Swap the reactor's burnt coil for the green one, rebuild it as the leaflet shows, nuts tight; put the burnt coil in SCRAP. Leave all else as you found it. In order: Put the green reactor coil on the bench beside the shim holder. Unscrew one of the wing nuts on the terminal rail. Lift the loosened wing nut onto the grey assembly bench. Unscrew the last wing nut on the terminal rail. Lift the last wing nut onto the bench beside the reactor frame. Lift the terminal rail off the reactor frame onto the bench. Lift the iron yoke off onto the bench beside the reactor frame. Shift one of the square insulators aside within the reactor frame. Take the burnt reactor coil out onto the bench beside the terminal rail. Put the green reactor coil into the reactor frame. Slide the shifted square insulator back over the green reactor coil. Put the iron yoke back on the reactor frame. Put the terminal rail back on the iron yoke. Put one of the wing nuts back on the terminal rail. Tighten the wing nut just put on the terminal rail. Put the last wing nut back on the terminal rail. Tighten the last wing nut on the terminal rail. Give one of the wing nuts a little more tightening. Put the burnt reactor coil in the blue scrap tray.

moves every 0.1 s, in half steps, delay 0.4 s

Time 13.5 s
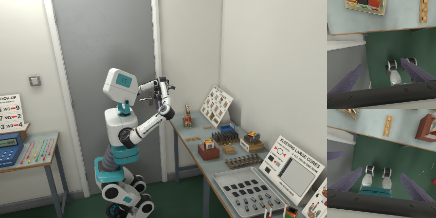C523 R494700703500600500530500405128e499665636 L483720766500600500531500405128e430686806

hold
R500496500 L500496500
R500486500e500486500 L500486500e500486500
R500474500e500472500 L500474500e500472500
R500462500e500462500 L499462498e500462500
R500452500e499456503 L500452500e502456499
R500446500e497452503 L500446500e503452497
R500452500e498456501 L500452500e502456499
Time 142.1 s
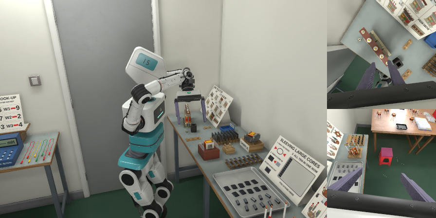C523 R533650561506577436400500491128e468606560 L544706782500600501583501444040e470651786

L492580430498564501497e516516507
L492588443498554501500e520514507
L494594453497544499500e526510505
L495600465499532498500e531504503
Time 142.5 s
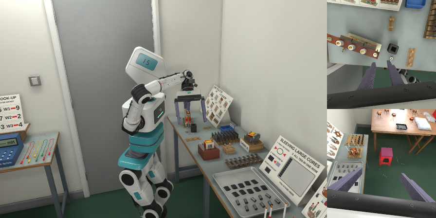C523 R533650561506577436400500491128e468606560 L542718764500600501540501408037e471654787

L497600475500522500500e539506506
L499588486500512500500
L500572494499506498500
L497542499
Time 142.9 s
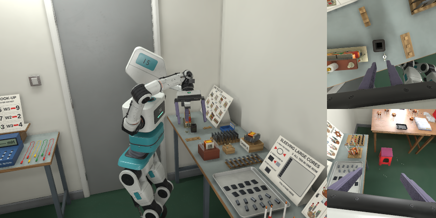C523 R533650561506577436400500491128e468606560 L541738752500600500502500400034e476657788

hold
hold
hold
hold
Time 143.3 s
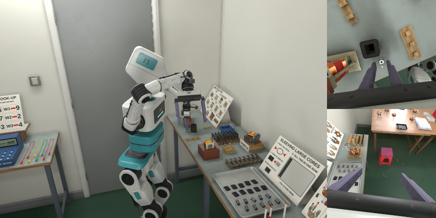C523 R533650561506577436400500491128e468606560 L540757749500600500493500400034e484658789

hold
L502528499
L502552499
L502540499
hold
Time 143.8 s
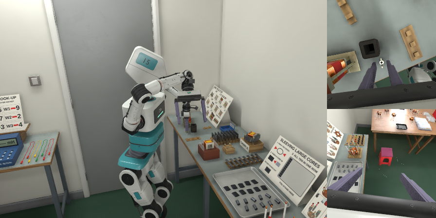C523 R533650561506577436400500491128e468606560 L540757749500600500493500400034e484658789

L500500500
L500500500500500500466
L500500500
hold
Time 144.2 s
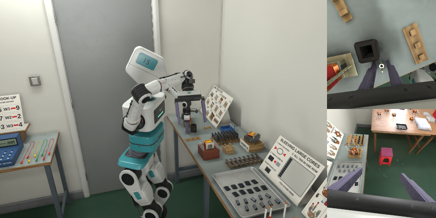C523 R533650561506577436400500491128e468606560 L541764749500600500493500400034e489659789

hold
hold
hold
hold
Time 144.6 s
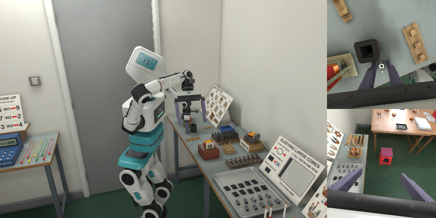C523 R533650561506577436400500491128e468606560 L540764749500600500493500400025e489659789

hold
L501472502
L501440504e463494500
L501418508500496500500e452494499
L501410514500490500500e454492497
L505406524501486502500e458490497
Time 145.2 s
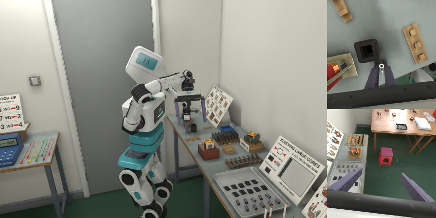C523 R533650561506577436400500491128e468606560 L540763749500600500493500400015e489659789

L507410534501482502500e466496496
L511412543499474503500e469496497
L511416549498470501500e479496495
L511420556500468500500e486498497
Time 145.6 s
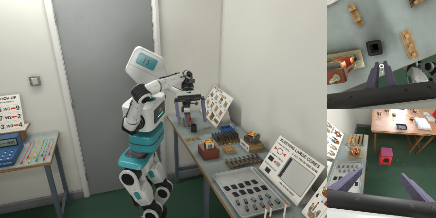C523 R533650561506577436400500491128e468606560 L541745752501600500498500400016e480657789

L513424559503464501500
L511436556501466502500
L511454549500470500500
L508490536502480499500
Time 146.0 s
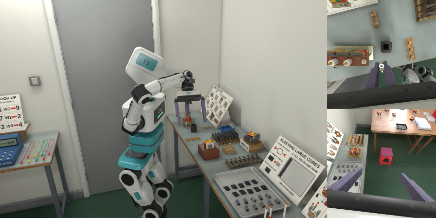C523 R533650561506577436400500491128e468606560 L543726761500600499517499402015e473656788

L503522518503490501500
L503524507500496500500
hold
hold
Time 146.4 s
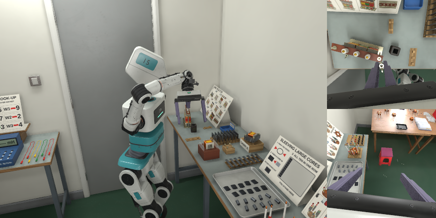C523 R533650561506577436400500491128e468606560 L545714773500600499540499408015e472655787

hold
L502510499
L502518499
L502522499
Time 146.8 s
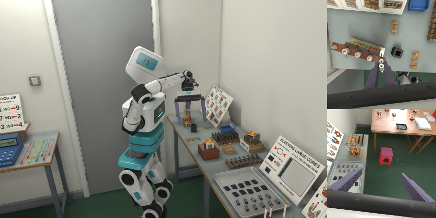C523 R533650561506577436400500491128e468606560 L546718774500600500543500410015e472655787

L500520500
L500518500
L500514500
L500516500
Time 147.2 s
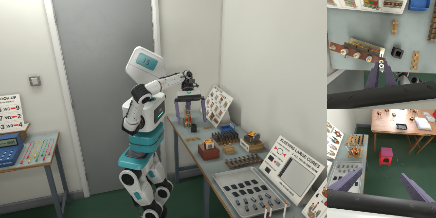C523 R533650561506577436400500491128e468606560 L546721774500600500543500410015e472655787

L500516500
L500510500
L500504500500504500500
L500504500500524500500e503510501
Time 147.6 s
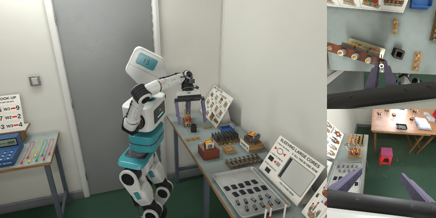C523 R533650561506577436400500491128e468606560 L546724774500600500543500410015e472655787

L500504500500548500500
L500504500500558500500
L500504500500556500500
L500504500500536500500
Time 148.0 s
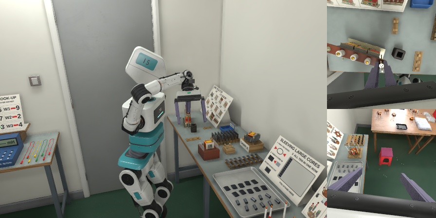C523 R533650561506577436400500491128e468606560 L546726774500600500540500408015e472655787

L500504500500514500500
hold
hold
L501504502500500500523
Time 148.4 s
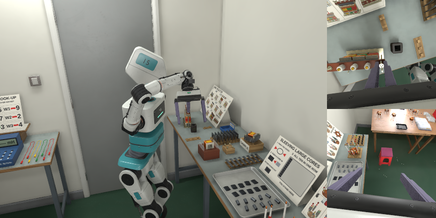C523 R533650561506577436400500491128e468606560 L546726774500600500502500400015e472656788

hold
hold
hold
hold
hold
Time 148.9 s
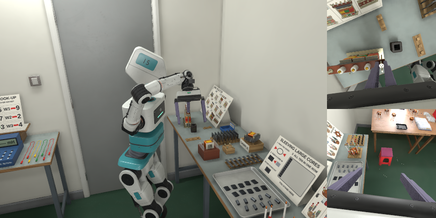C523 R533650561506577436400500491128e468606560 L546726774500600500499500400016e472656788

L501500497
L502502495
L512504491
L523504489
L528502484
L522502474
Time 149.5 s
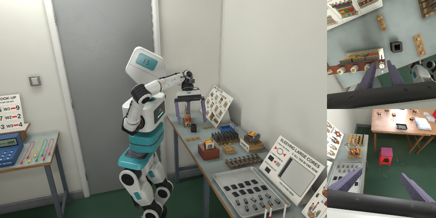C523 R533650561506577436400500491128e468606560 L546726774500600500499500400038e472656788

L508500467
L496500463
L482498466e496508500
L470498478e478504498
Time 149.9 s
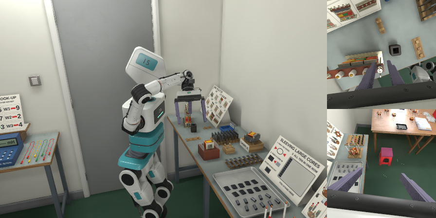C523 R533650561506577436400500491128e468606560 L550727771500600500499500400038e477657788

L460500492
L455500501
L459500510
L473500524
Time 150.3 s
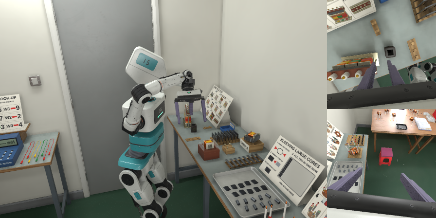C523 R533650561506577436400500491128e468606560 L550727765500600500499500400038e479658789

L488500535
L500500539
L514500535
L530500522
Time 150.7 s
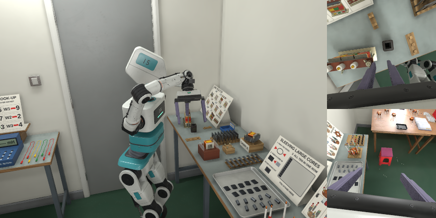C523 R533650561506577436400500491128e468606560 L542727764500600500499500400038e470656787

L540500510
L545500504
L540500493
L528500478
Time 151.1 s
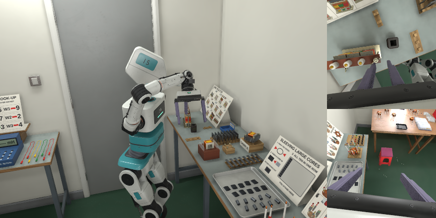C523 R533650561506577436400500491128e468606560 L541727771500600499499499400038e468656787

L515500466
L503500460e516512502
L490500465e498508501
L473500476
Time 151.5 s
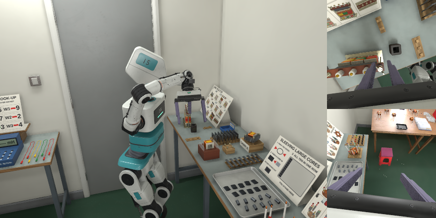C523 R533650561506577436400500491128e468606560 L550727772500600500499500400038e476657788

L460500490
L455500496
L457500506
L467500520
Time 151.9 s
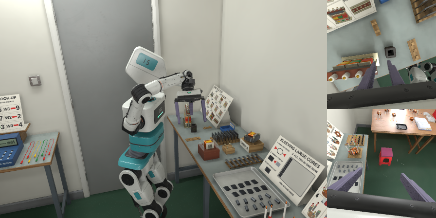C523 R533650561506577436400500491128e468606560 L551727765500600500499500400038e480658789

L482500531
L496500538
L510500537501500502500
L526500528
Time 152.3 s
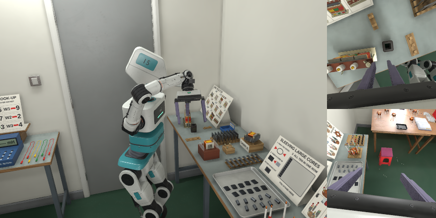C523 R533650561506577436400500491128e468606560 L542727764500600500499500400038e471656787

L529500514
L517500506
hold
L502500499
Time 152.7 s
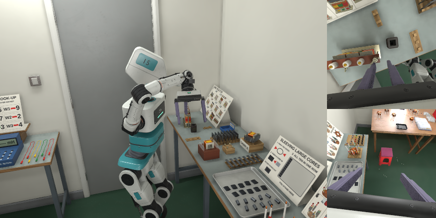C523 R533650561506577436400500491128e468606560 L541727770500600499499499400038e468656786

hold
hold
L519500499
L535500497
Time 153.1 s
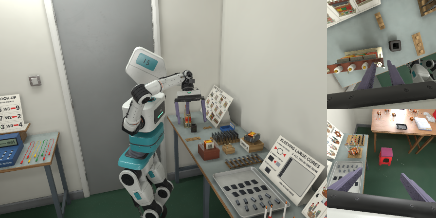C523 R533650561506577436400500491128e468606560 L544727773500600500499500400038e471656787

L538500487e542514507
L527500476
L513500467
L498500462
L483500468
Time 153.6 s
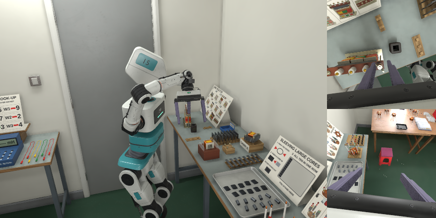C523 R533650561506577436400500491128e468606560 L548727772500600500499500400038e475656788

L470500478
L460500490
L457500500
L459500510
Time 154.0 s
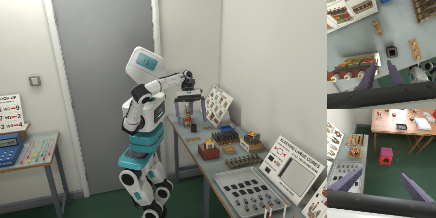C523 R533650561506577436400500491128e468606560 L551727766500600500499500400039e480658789

L468500521
L483500533
L498500539
L514500535e508506503
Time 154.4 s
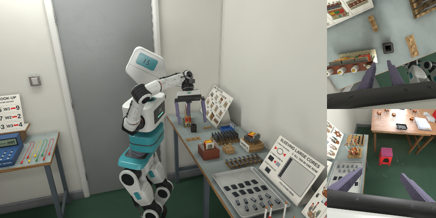C523 R533650561506577436400500491128e468606560 L544727764501600500499500400038e473657788

L529500525e524510508
L541500512
L544500502
L541500490
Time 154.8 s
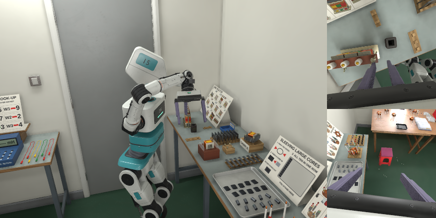C523 R533650561506577436400500491128e468606560 L540727769500600500499500400037e467656786

L531500479
L518500469
L502500462
L488500464
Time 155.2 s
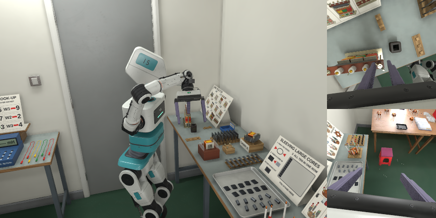C523 R533650561506577436400500491128e468606560 L547727772500600500499500400038e474657788

L473500474
L463500487
L458500497
L457500506e457500494
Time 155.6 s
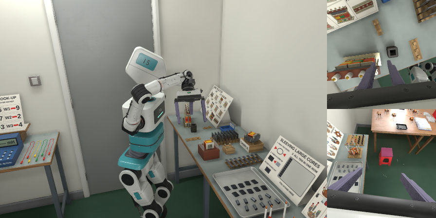C523 R533650561506577436400500491128e468606560 L551727767499600500499500400039e480658789

L464500518
L480500532
L494500539
L510500537
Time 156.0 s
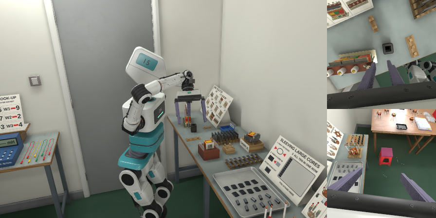C523 R533650561506577436400500491128e468606560 L545727763500600500499500400038e474656788

L523498530
L517492517
L506486510
L500488504
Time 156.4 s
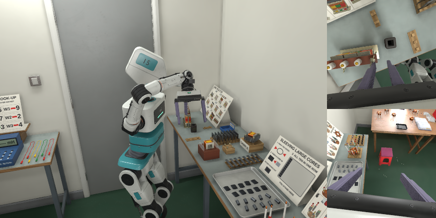C523 R533650561506577436400500491128e468606560 L540727768500600499499499400037e467656786

hold
hold
hold
L500466500
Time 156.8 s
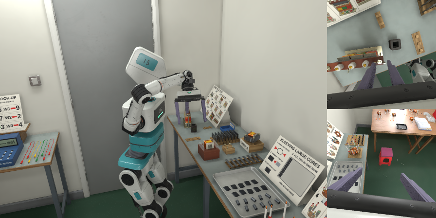C523 R533650561506577436400500491128e468606560 L543726773500600500499500400038e469656787

L500432500
L497412508
L494412522500502500500e496478495
L487448548500504500500e486480493
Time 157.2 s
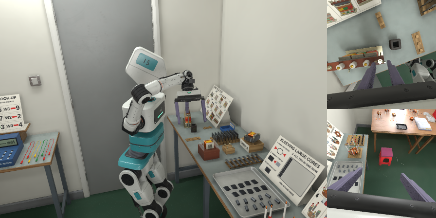C523 R533650561506577436400500491128e468606560 L543724773500600500499500400038e469656787

L479494573501506502500e476492492
L477534584500506500500
L479558582500506500500
L479572577500506500500
